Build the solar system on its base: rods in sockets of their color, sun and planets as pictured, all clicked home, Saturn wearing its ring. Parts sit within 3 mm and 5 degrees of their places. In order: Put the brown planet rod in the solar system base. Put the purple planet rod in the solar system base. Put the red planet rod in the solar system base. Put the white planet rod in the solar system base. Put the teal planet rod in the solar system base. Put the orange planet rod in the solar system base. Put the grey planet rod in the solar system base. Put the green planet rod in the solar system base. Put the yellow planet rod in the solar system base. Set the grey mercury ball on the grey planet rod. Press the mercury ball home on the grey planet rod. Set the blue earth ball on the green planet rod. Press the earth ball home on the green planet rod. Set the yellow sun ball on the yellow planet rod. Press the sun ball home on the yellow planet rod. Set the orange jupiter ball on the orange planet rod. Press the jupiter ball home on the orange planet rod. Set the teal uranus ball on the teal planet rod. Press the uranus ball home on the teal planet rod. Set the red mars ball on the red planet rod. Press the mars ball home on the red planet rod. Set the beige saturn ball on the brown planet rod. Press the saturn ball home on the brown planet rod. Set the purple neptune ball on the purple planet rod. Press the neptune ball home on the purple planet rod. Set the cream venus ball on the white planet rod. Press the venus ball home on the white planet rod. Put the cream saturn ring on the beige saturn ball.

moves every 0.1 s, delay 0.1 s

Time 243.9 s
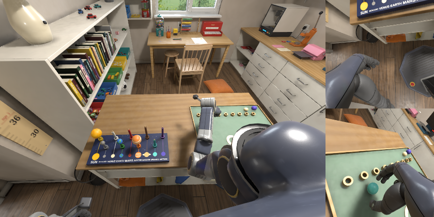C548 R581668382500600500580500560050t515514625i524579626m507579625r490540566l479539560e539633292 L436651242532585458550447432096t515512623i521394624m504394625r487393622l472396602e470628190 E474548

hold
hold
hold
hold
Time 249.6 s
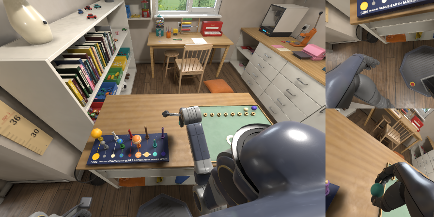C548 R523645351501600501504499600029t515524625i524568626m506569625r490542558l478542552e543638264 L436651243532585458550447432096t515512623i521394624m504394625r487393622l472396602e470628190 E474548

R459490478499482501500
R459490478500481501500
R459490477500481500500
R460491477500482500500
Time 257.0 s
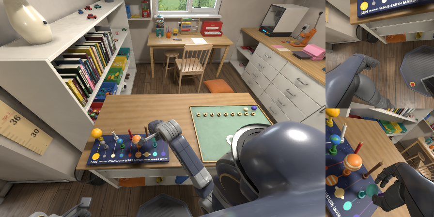C548 R490648333500600501453499588032t514524624i524571626m506570624r490540567l479539560e547637260 L436651243532585458550447432096t515512623i521394624m504394625r487393622l472396602e470628190 E474548

hold
Rm500501501
R500504499
R499511499
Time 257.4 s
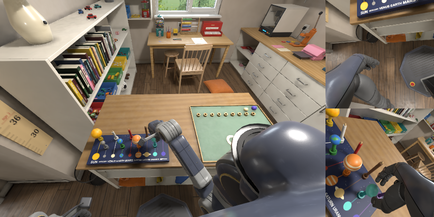C548 R490649333500600501453499588035t514522624i524572626m506572626r490540567l479539560e547637259 L436651243532585458550447432096t515512623i521394624m504394625r487393622l472396602e470628190 E474548

R499514499
R500513499
R500509499
hold
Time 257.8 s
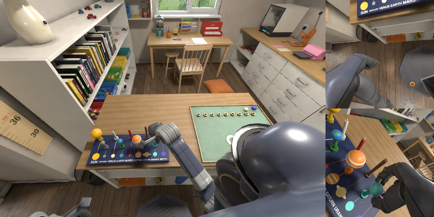C548 R490655333500600501453499588035t514522624i524572626m506572626r490540567l479539560e549637257 L436651243532585458550447432096t515512623i521394624m504394625r487393622l472396602e470628190 E474548

hold
Rt501503501i500495500m500495500
Rt501504501i500494500
Ri499498500
Rt501506499i499496499m500497499r500500499
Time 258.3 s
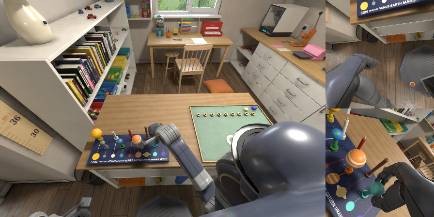C548 R489655333500600501453499588030t515524625i524570626m506569626r490540567l479539560e549637257 L436651243532585458550447432096t515512623i521394624m504394625r487393622l472396602e470628190 E474548

Rt501517495i498491497m500493497r500500497l500500498
R501499499t502522492i498487496m500490495l501500497
R501497500t501513496i499491498m500494497r500500497
Rr500500497l501501497
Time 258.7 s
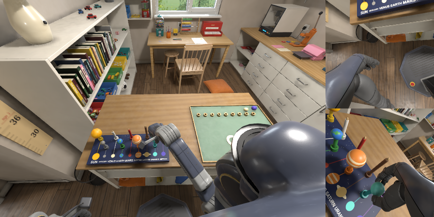C548 R490655333500600500453500588028t515526624i524569625m506568625r490540563l479539557e549637257 L436651243532585458550447432096t515512623i521394624m504394625r487393622l472396602e470628190 E474548

Rt501519495i499489497m499491497r500500497
Rt502523492i498487496m499490496r500500497l500500498
Rt502524492i498486496m499489496r500500497l500500498
Rt501518495i498490498m500492497
Rt500506499i500497499m500497499r500500501l500501500
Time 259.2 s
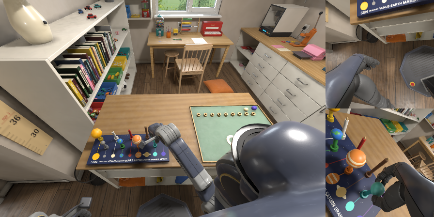C548 R490655333500600500453500588027t515526624i524569625m506567625r490540559l479540554e549637257 L436651242532585458550447432096t515512623i521394624m504394625r487393622l472396602e470628190 E474548

Rt500499500i500501500m500501500l500500501
Rt500498500i500502500m500502500
Rt500497500i500503500m500504500
R500499498t500497500i500504500m500505500
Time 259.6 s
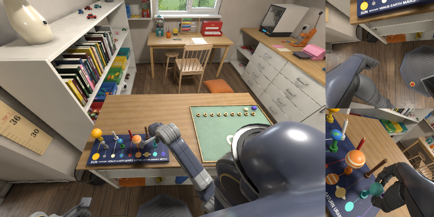C548 R490654333500600501453499588033t515523624i524572625m506569625r490540561l479540554e549637257 L436651242532585458550447432096t515512623i521394624m504394625r487393622l472396602e470628190 E474548

Rt500492500i500507500m500508500r500500502l500500502
Rl500499504
Rt500495500m501505500r500500502
Rr500500502
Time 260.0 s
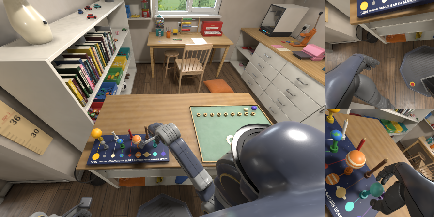C548 R489654333500600501453499588047t515516624i524578625m506577625r490540563l478539558e549637257 L436651243532585458550447432096t515512623i521394624m504394625r487393622l472396602e470628190 E474548

R501499499r500500502l501500502
R501492499r500500502
R500482500
R500469500r500500501
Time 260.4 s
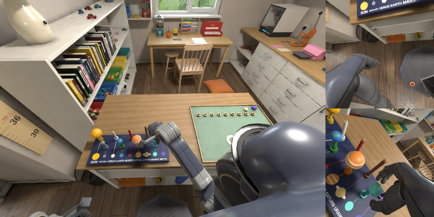C548 R490650333500600501453499588048t515515624i524578625m507578625r490540565l479539560e548637259 L436651243532585458550447432096t515512623i521394624m504394625r487393622l472396602e470628190 E474548

R500460499
R500466499
R501477499
R501489499
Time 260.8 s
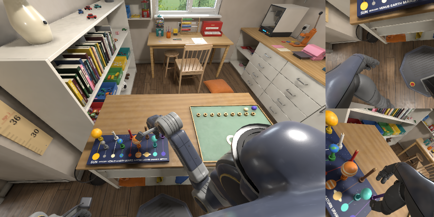C548 R490636333500600501453499588048t515515624i524578625m507578625r490540566l479539560e541638268 L436651243532585458550447432096t515512623i521394624m504394625r487393622l472396602e470628190 E474548

R501497499
hold
hold
B499499500
B495494500
